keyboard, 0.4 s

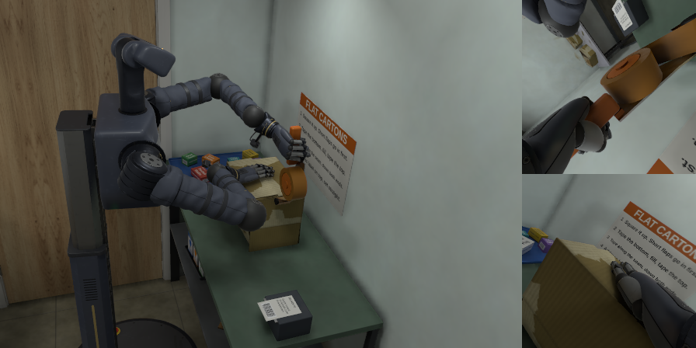R 39 977 1583, 32 90 30, 66 -44 61, 28, tips 50 105 74, 26 143 96, 4 153 102, -18 145 97, -40 123 85. L 218 709 1389, 99 14 6, -1 -30 95, 0, tips 16 -60 107, 20 -40 79, 5 -34 76, -7 -27 73, -18 -27 73. Base. Camera 1153, 4 50 87, 100 -8 0

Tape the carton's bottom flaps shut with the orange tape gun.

R> x15 index 0 1 -1 middle 0 1 -1 L> a12 r14 w30 k8 l3
